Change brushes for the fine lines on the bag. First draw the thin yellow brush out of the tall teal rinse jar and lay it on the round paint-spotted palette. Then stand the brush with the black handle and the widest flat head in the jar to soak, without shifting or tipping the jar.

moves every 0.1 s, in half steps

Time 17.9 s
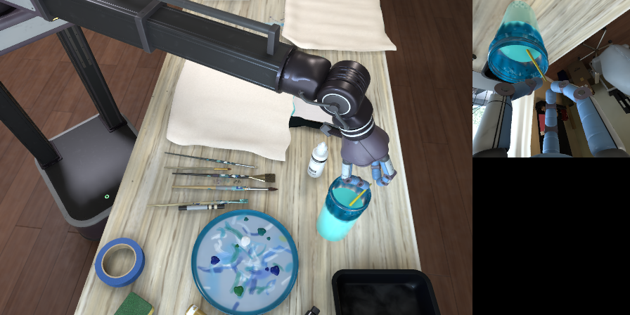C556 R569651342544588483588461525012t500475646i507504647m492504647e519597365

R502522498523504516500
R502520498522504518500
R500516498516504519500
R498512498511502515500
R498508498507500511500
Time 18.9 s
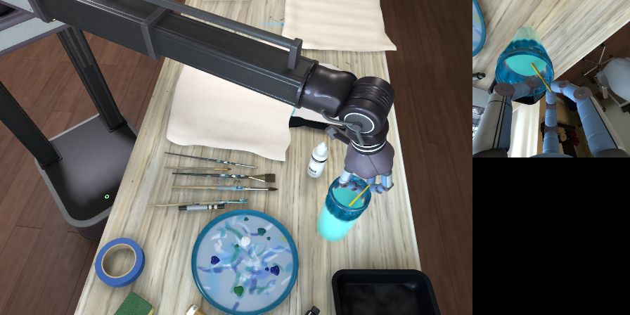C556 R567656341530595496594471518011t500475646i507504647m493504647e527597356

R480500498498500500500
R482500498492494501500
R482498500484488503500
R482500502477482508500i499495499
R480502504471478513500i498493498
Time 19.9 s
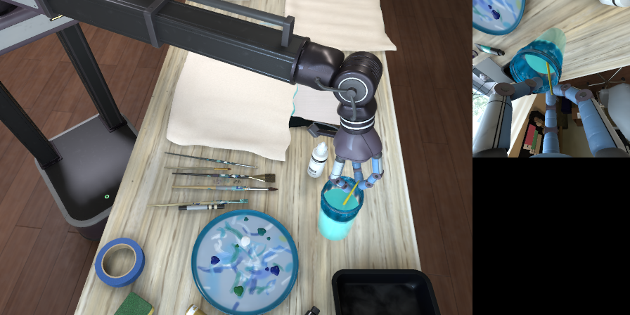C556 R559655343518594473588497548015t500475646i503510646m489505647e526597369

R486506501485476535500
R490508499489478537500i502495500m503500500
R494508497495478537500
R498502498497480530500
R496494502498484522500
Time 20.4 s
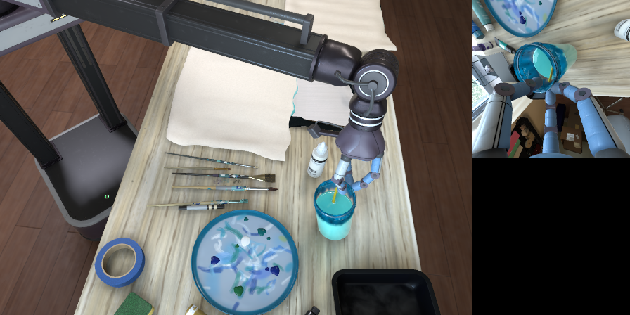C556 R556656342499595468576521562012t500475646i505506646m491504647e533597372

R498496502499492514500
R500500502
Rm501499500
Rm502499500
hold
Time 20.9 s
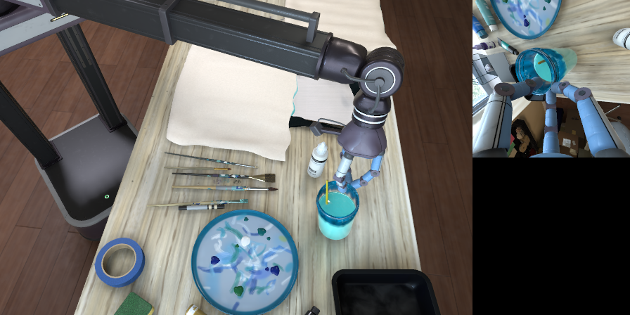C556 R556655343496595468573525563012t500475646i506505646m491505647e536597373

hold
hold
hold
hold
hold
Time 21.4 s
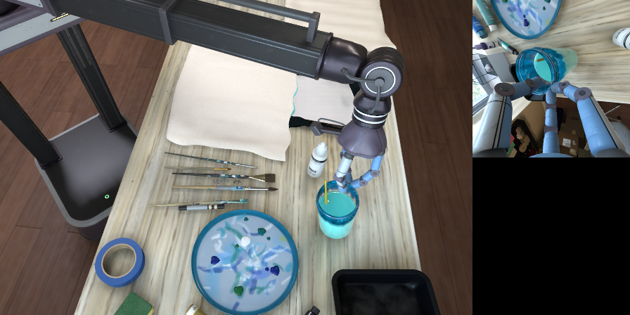C556 R556655343496595468573525563012t500475646i506505646m492505647e536597373

R500500498
hold
hold
hold
hold
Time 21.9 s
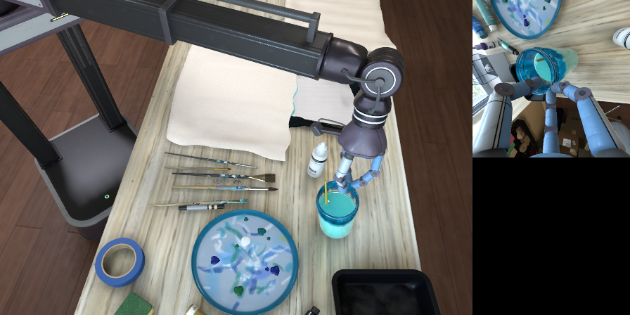C556 R556655343496595468573525563012t500475646i506505646m492505647e536597373

hold
hold
hold
R504500500502500496500
R508500501501502492500
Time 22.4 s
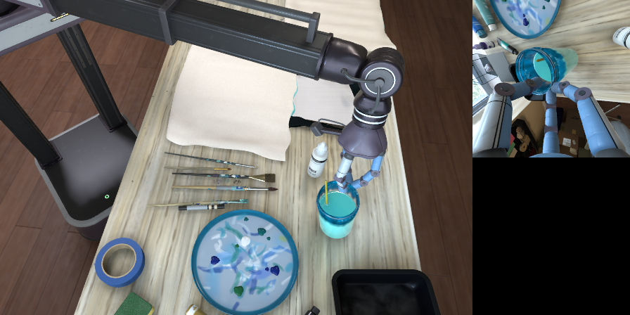C556 R557656343497595468574524563012t500475646i506505646m492505647e536597373

R510500503503504486500
R512500505502506482500
R515500507504506480500
R517502509506506479500
R517502509508506479500m502499499
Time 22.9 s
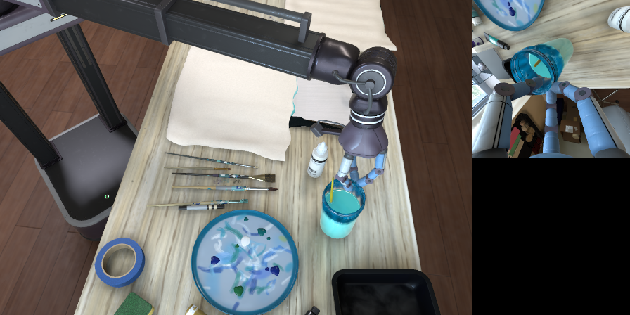C556 R561656344509595471579511561012t500475646i506505646m492505648e533597373

R517502507510506481500
R517502507513506483500
R519502506513506487500
R519502506513506489500
R519502506513508491500m502499499
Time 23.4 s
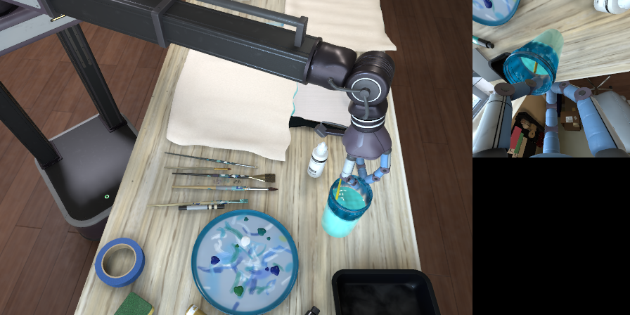C556 R565656346519596479582496557012t500475646i506505646m492505647e531597370

R514500505511508491500
R512500505509506493500
R510500503508504495500
R510500503506504497500
R508500501506504497500
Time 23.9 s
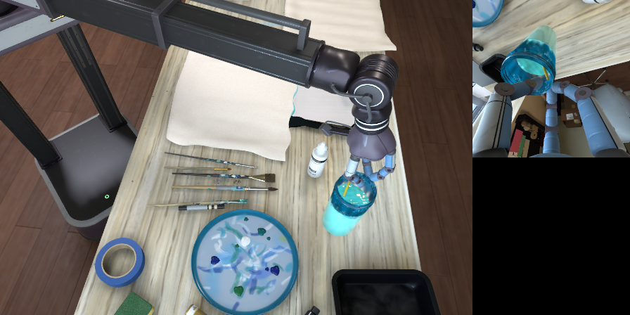C556 R568656348522596484584489553012t500475646i507505646m493505647e532597368

R508500501i500498500m502499500
R506500501504502500500i500497500
R506500501504502500500i501496499
R504500500502502500500
hold
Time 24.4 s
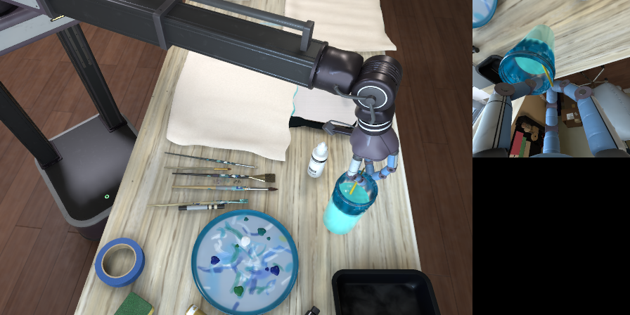C556 R569657348523596487585487551012t500475646i509504646m494505648e533597367

R500500498i500497500m502500499
Ri501497500
Ri501496500
hold
Ri500496499
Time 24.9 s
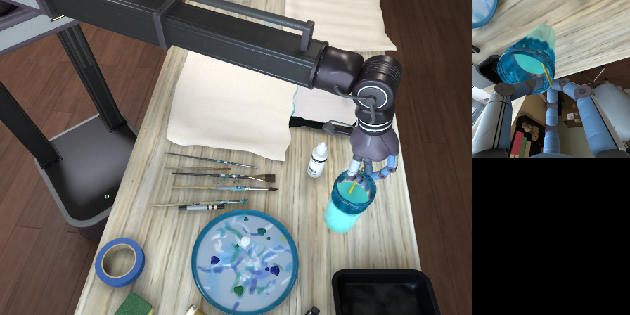C556 R569657348523596486585487551012t500475646i511502647m495505647e533597367

Ri500497499
Ri501497499
Ri501497499
Ri501497499
Ri501496500
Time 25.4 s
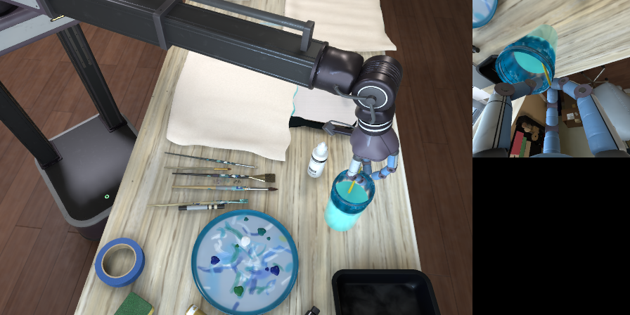C556 R569657348523596486585487551013t500475646i512499646m495505647e533597367

hold
R500500502
R503500508500498500500i501497499
R507500511500496498500i501497499
R509498513500494498500i501496499
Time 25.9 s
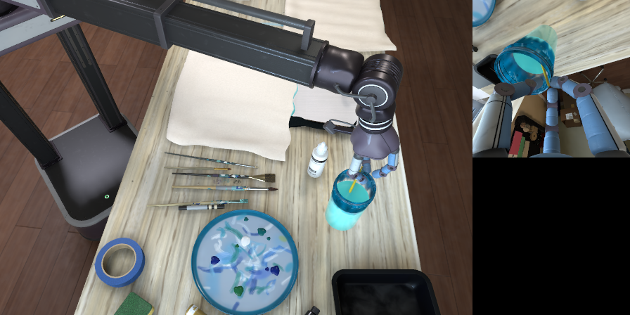C556 R570657349523596487584487552014t500475646i514497647m495505647e533597368

R509498511500494498500
R509498509i501497499
R507500509500496498500i501497499
R507500509500496498500i501497499
R505500510500494498500i501496499
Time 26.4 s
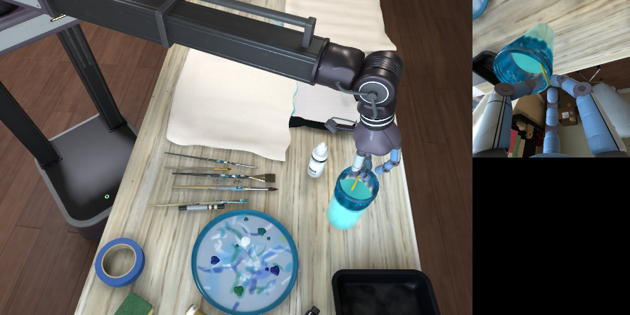C556 R572656352525596487582486555016t500475646i516495646m495505647e534597370

R507498507
R505498506
Ri501497499
Ri501497499
Ri501496499
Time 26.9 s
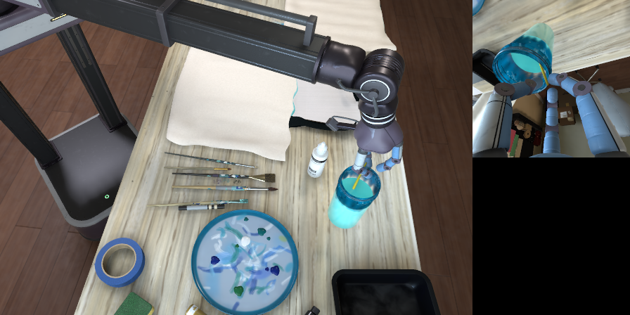C556 R573656353526596488581485556018t500475646i517492646m495505647e534597371

hold
R500500500
Ri501497499
Ri501497499
Ri501496499
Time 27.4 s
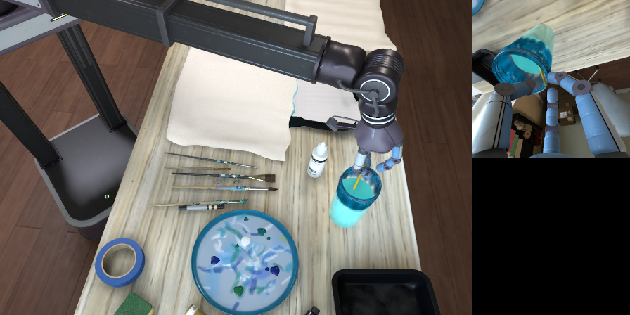C556 R573656353525596488581486556019t500475646i519490646m495505647e535597371

hold
Ri501497499
Ri501497499
Ri501497499
hold
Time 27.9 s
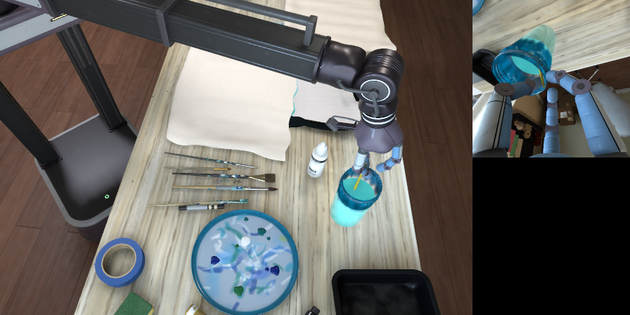C556 R573656353525596488581486556021t500475646i520487645m495505647e535597371

hold
R502500504t500502500i498526501m485506500
R507498509498498496500t500497501i504532501m481509500
R511496513497498494500t500494500i509533499m480509500
R511492513495500488500t500494500i510518498m487506500
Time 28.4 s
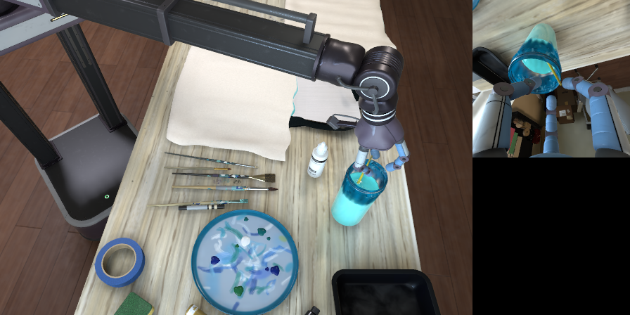C556 R574656354528595487581484557040t500472647i524519646m478513647e535597372

R509486513492500483500i506504500m494503500
R505480514490500475500i501495501
R501472512487500469500i499493501
R499466508485500467500i498494501
R499466506485500469500
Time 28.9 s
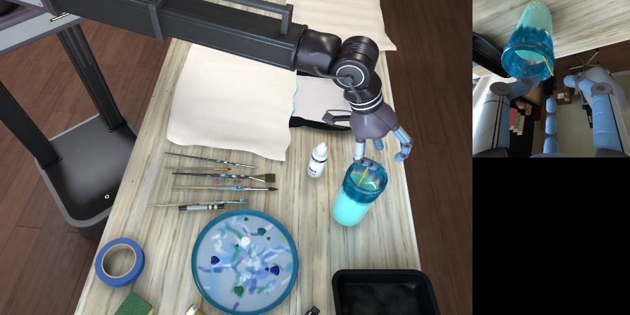C556 R576650356546586479576474559045t500470646i527516646m474515647e526597379

R498468504488500473500
R498478502492500483500
hold
hold
hold
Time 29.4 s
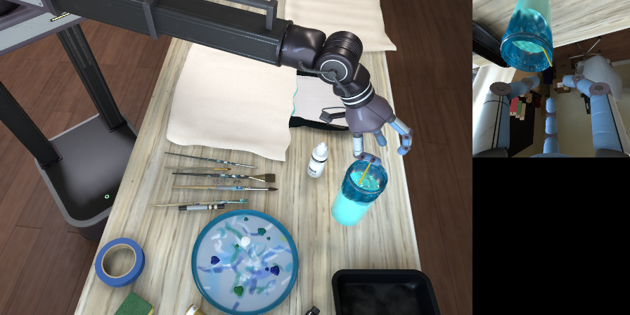C556 R576646357554580475574469560044t500470646i526515647m474515647e519597382

hold
R496500496498496500500t500497500i502501500m497502500
R491500493494492503500t500492500i507504500m493505500
R489498489492488503500t500487500i512507500m488507500
R487498489490486503500t500483500i515509500m485508500
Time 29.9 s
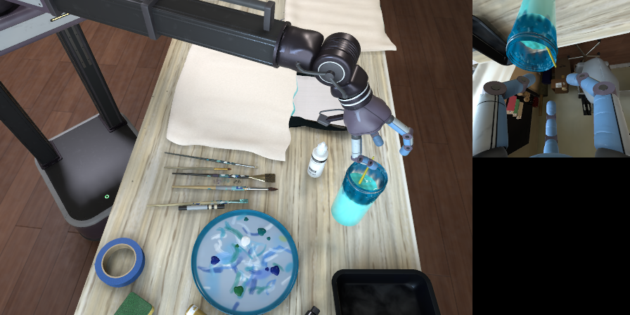C556 R574646356555580475571472565063t500460647i534519647m466520647e518597382

R487498489490486503500t500482500i516509500m484509500
R487498489490488503500t500482500i516510500m483510500
R489498489490488503500t500482500i517510500m483510500
R489500491488486505500t500484500i515509500m485509500
R489500491488486505500
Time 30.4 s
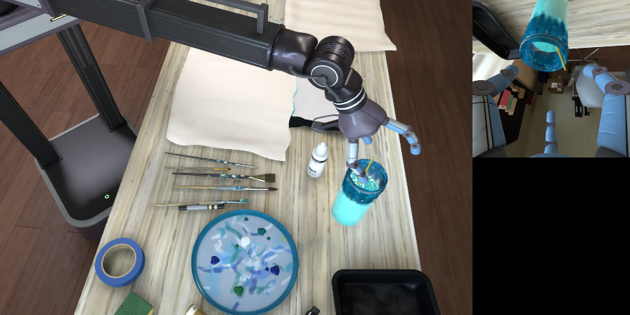C556 R572646353555579474564479574118t500433647i558533647m442533647e515597380

R489500493490486505500
R491500491490488505500m499501499
R491502493490488505500
R491504491491486507500
R491504493493484509500
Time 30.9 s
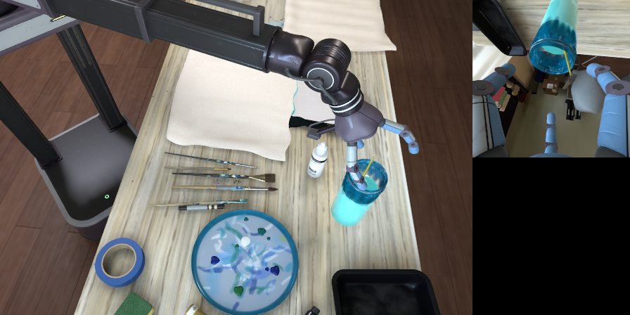C556 R570647351554580474557488581124t500430647i560535647m440535646e514597379

R493506491493484511500
R493510493493484513500
R495516492495486516500
R495520494498486520500
R499522494502490522500
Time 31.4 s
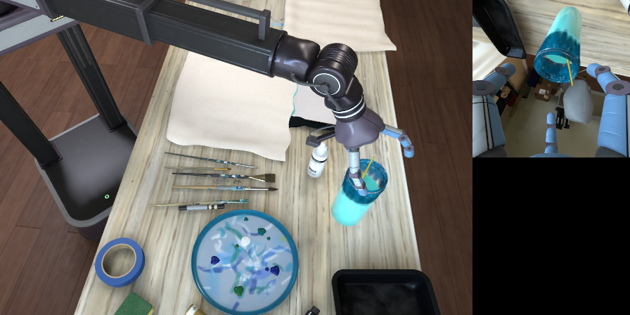C556 R568650350547585477547497588124t500430647i560535647m440535646e516597375

R500522496504492522500
R502522498506494524500
R502520500508496523500
R504520500510498523500
R504518498510500521500
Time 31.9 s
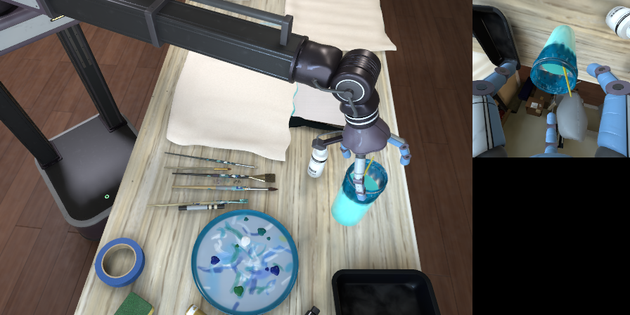C556 R568654350532593484545500590124t500430647i560535647m440535646e525597371

R502516498510500519500
R502512498508500517500
R500506500505500512500
hold
R500500500
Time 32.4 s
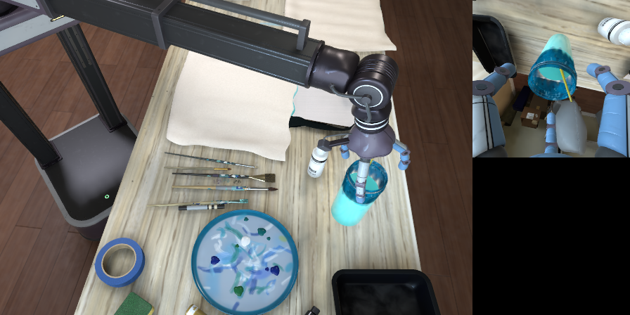C556 R568657350523597488545500590124t500430647i560535647m440535646e531597368

hold
hold
R500504500
R500518500e500518498
R500534500e500534498
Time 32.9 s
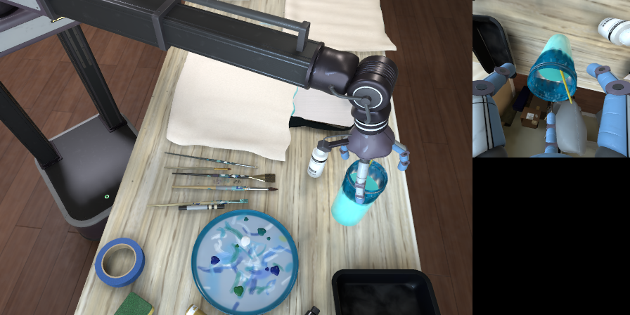C556 R568658350523597488545500590124t500430647i560535647m440535646e531598368

R500546500e500546498
R500546500e500546498
R500532500e500532498
hold
hold
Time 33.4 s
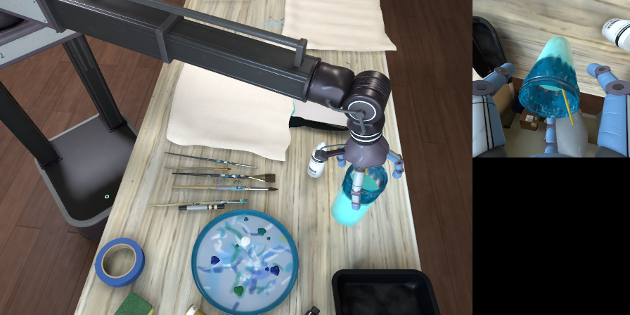C556 R568666350523596488545500590124t500430647i560535647m440535646e531606368

hold
Rt500504500i499499499m503498500
Rt500506500i497498499m505497500
hold
Ri496497500m505497500
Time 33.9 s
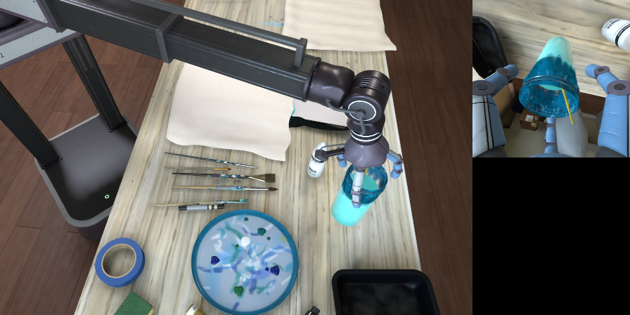C556 R568665350523596488545500590114t500435647i557533646m444533646e531606368

Ri495497500m505497500
Rt500501500i495497500m505497500
Rt500502500i495497500m505497500
Rt500503500i495497500m505497500
Rt500504500i495497500m505497500
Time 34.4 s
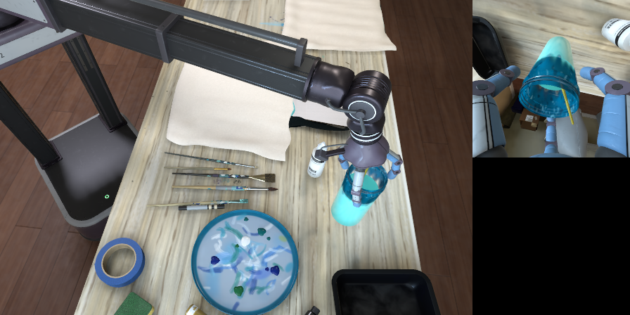C556 R568665350523596488545500590102t500438647i550529646m451528646e531606368

Rt500504500i495497500m505497500
Rt500504500i495497500m505497500
Rt500504500i495497500m505497500
Rt500504500i495497500m504497500
Rt500504500i499500500m500500501
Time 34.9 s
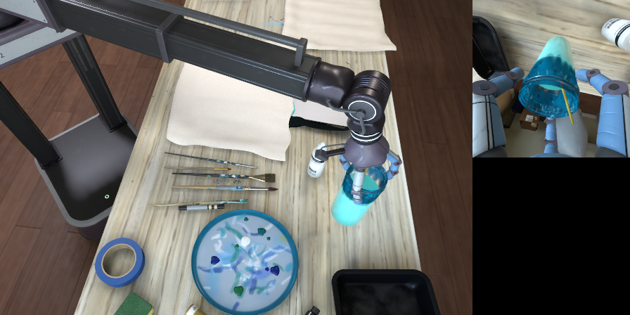C556 R568665350523596488545500590090t500444647i545526646m456526646e532606368

Rt500504500
Rt500504500
Rt500504500m500500499
Rt500505500m499500500
Rt500505500i500499501
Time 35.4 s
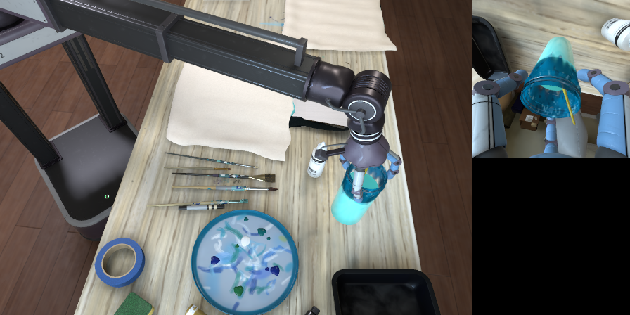C556 R568665350523597488545500590088t500451647i546528646m454527647e532606368

Rt500505500i500499500
Rt500503500i495496500m504497500
Rt500510498i484490498m515491498
Rt500517496i473484495m525486495
Rt500520496i470483494m527485494
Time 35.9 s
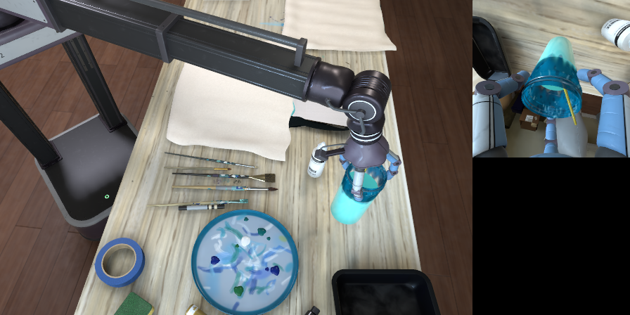C556 R568665350523597488545500590084t500454646i546527646m457525647e531606368

R500500498
hold
hold
hold
R502496500
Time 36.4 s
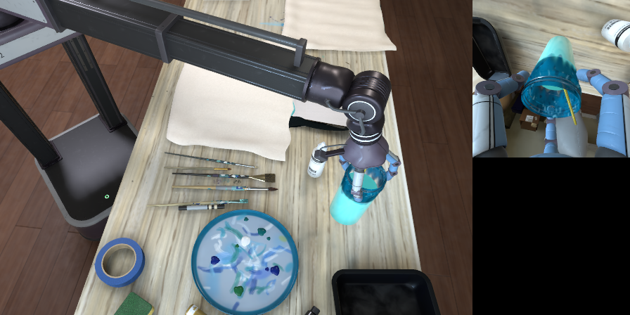C556 R568665349523597488545500589083t500454646i545526646m457525647e531606368

R502488500e500488500
R502480502e500480500
R498480500i473483494m524488495e500480500
hold
hold
